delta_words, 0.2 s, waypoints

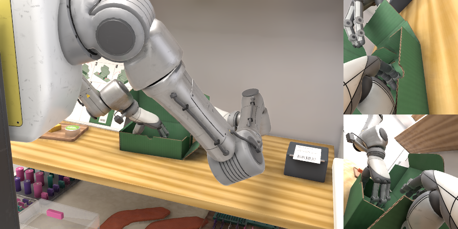R 89 456 1201, -53 74 40, -59 -67 45, 104, tips 9 -10 133, 25 112 135, 7 113 135, -11 114 132. L -63 521 1226, -1 97 26, -99 4 -16, 67, tips 12 -9 134, 25 -93 135, 7 -92 135, -11 -93 132. Base. Camera 540, 1 31 95, 100 -3 0

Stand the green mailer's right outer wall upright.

R right 1 down 2 away 2 tipaway 0t500501500i500500500m500500500r500500500 L left 2 down 5 tipleft 1 close 8t501492500i503502501m500500500r500500500 B500500500
